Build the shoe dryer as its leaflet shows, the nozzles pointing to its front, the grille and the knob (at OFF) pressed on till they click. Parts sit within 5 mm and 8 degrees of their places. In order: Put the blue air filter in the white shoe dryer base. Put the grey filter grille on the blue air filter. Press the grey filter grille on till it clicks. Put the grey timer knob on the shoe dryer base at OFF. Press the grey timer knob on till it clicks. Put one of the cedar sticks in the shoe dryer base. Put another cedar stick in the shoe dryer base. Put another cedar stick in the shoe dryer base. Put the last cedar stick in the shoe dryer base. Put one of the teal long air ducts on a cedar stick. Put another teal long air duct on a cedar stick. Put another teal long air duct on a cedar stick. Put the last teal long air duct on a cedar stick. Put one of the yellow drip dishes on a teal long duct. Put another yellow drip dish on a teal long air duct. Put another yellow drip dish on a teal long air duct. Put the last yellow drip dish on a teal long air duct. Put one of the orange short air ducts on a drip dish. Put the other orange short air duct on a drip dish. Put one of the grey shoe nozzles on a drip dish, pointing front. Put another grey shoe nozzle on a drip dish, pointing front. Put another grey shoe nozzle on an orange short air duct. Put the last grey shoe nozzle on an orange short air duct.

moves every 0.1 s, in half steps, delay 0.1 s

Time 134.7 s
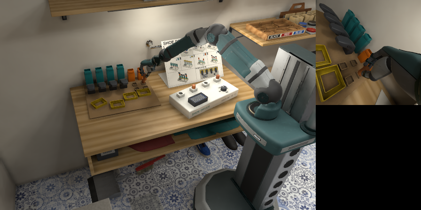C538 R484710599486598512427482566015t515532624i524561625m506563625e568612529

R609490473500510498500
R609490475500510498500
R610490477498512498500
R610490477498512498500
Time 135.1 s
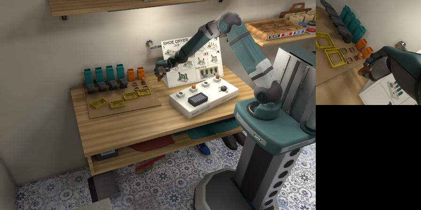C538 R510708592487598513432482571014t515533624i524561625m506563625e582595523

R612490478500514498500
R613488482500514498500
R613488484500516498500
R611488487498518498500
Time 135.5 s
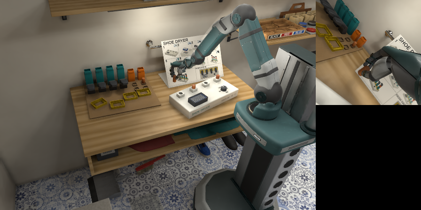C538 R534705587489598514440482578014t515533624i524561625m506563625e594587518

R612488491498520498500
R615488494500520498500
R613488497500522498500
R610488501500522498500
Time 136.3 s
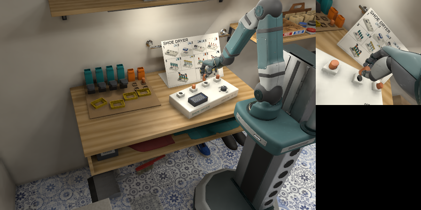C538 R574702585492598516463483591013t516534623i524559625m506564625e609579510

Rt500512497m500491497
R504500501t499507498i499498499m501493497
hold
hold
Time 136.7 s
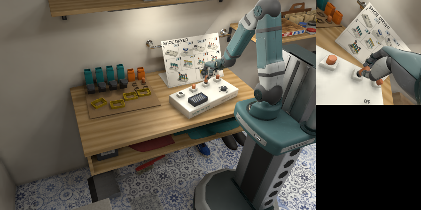C538 R576704585493598516465483592013t516533624i523559625m506564625e609580512

Rt500509498m500494498
R500494500
R500482500498500498500
R498484500495498497500
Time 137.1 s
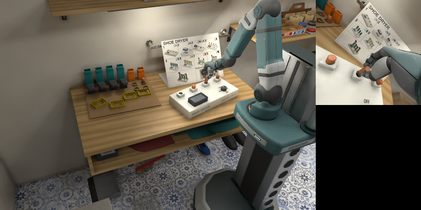C538 R576703585493599516465483592014t515533624i523559625m507564625e610579511

R496500501491496493500
R494514501488494492500
R496514501488496492500
R498508500493496495500
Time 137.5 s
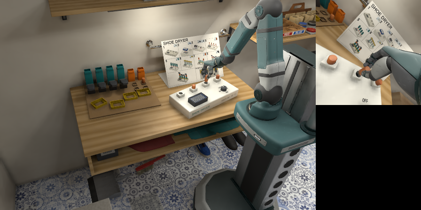C538 R576704585498600509461491592014t515533624i523560625m507564625e609580512

hold
R500500500500500500500
R500500500
hold
hold
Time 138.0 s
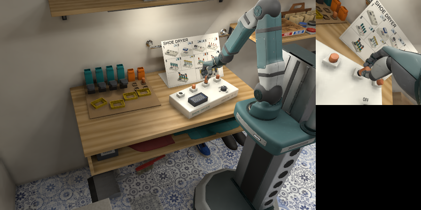C538 R576704585499600507460494592014t515533624i523559624m507564625e609580512

R498504500497498496500
R498506500497496496500
R498506500i500499500m499493497
R500506498
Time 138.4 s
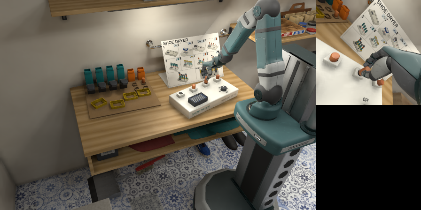C538 R575705585501600506459495591014t515533624i523559625m507564625e609580513

R502508498
R500508500
hold
hold
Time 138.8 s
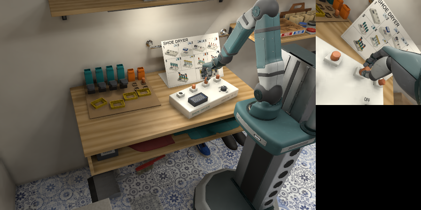C538 R575707585501600505459495591014t515533624i523560625m506564625e608581514

hold
R500508500
R500516500
R500520500
R502520500
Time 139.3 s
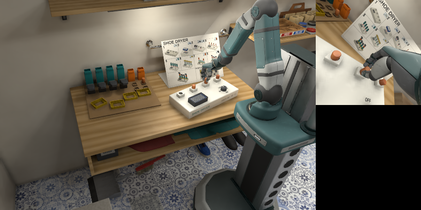C538 R575708585501600506459495591014t515533624i523560625m506564625e607582515

hold
R500504500
Rt499510497m500492497
Rt499511496i500498499
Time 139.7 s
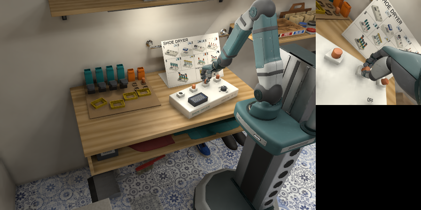C538 R576711585501600506459495591013t515533624i523559625m506564625e607583518

Rt500509497m500493497
Rt500503499i500499500m500498499
Rt500499500i500502500m500501500
Rt500496500i500504500m500503500
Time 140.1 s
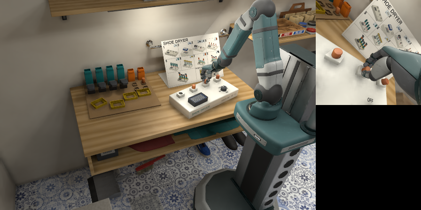C538 R575711585501600506459495591015t515533624i524560625m506565625e607583518

Rt500495500i500506500m500505500
Rt500492501i500508501m500506500
Rt500494500m500502500
Rt500497500
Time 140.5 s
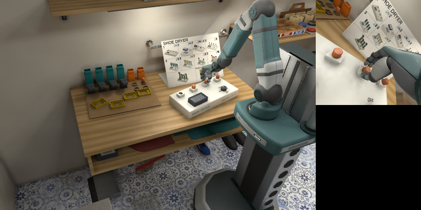C538 R575711585501600506459495591029t515525624i524568625m506571625e607583518

Rt500499500
hold
R500496500
R500480500
R496464499t500498500i500503500m500502500
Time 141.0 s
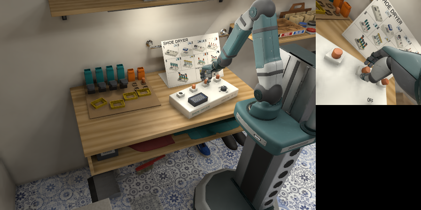C538 R575709585501600505459495591030t515524624i523569625m506569625e607582516

R477460498500494500500
R453468498502490502500
R423490503502484502500
R404510507503482504500
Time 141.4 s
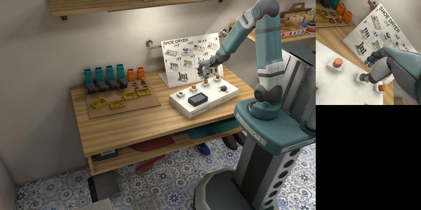C538 R566703585500600507452494588034t515522624i524572625m506571625e606581512

R394520510503482504500
R393518513503482504500
R391516515503484506500
R392516519503486506500
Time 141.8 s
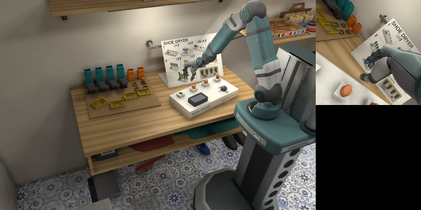C538 R547706588497600508443492581034t515522624i524572625m506571625e598585518

R392516523505486505500
R395514524505488503500
R395514526503490504500
R396514530503490506500
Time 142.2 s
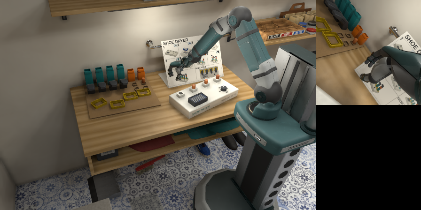C538 R524710593494599510435489575034t515522624i524572625m506571625e587593524

R396514532503490506500
R396512532503492504500
R398512532503492504500
R400512532503494506500
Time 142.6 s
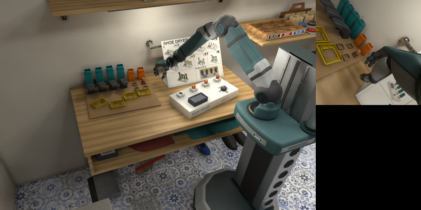C538 R502712600491599510431486571034t515522624i524572625m506571625e576604529

R404512533503494506500
R412510532503494504500
R433508526503496504500
R454506516
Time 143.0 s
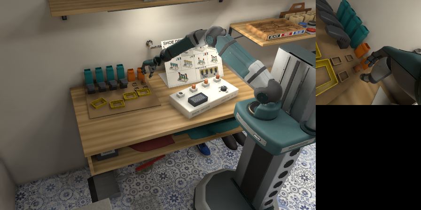C538 R482715608488599511428484567034t515522624i524572625m506571625e566621534

R477502508
hold
hold
hold
R502518498
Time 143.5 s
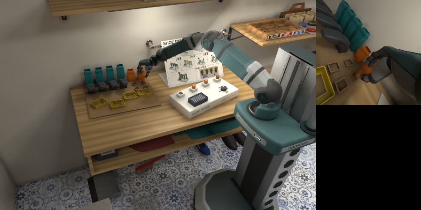C538 R479715609487598512428483567034t515522624i524572625m506571625e564624534

R502536498
R502542500
R500534500
R500520500
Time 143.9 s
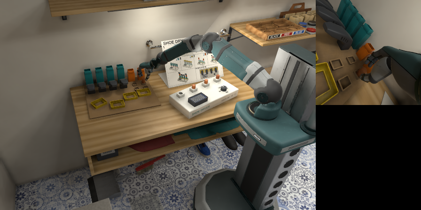C538 R479722608487598512428483567034t515522624i524572625m506571625e563628535

hold
hold
Rt500506500i500494500m500495500
Rt500512500i500488500m500489500
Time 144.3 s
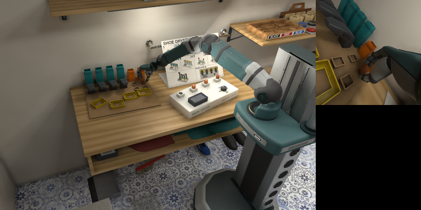C538 R479724608487598512428482567034t515523624i524571625m506571625e563629535

Rt500512500i500488500m500488500
Rt500503499i500498499m500499499
Rt501507498i499498499m500499499
Rt502513496i499496498m500496498
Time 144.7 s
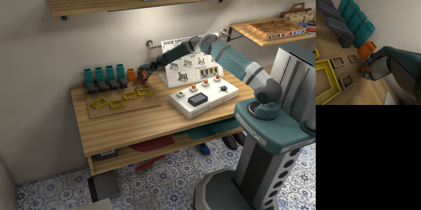C538 R479724608487598512428482567017t515530624i524563625m506563625e563628535

Rt502514496i499493498m500494498
Rt501513496i499492498m500493498
Rt501513496m500492497
Ri499492498m500493497
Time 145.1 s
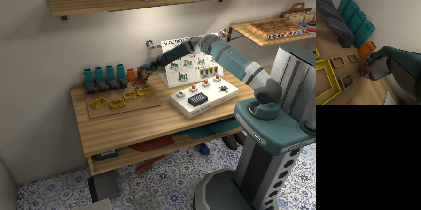C538 R479724608487598512428482567014t515533624i524562625m506563625e563629535

hold
R500496500
R500480500
R503462495
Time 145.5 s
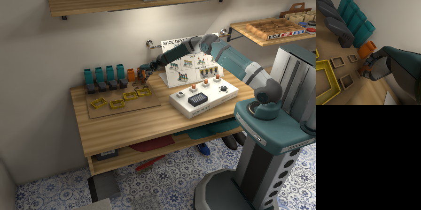C538 R479723608487598512428483567014t515533624i524562625m506562625e563628535

R523452480
R544452462
R561460445
R572472433
